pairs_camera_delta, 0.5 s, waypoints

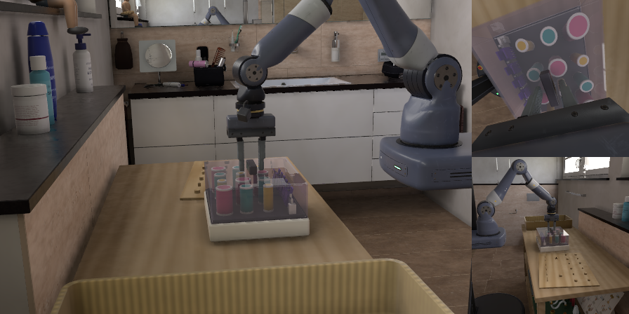R 37 19 1366, 2 97 23, -99 5 -9, 36. Base. Camera 1256, -3 -97 -23

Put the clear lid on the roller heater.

position x=+2 y=-55 z=-12 rotation rx=-0.2 ry=-0.1 rz=+0.3 grip=+34
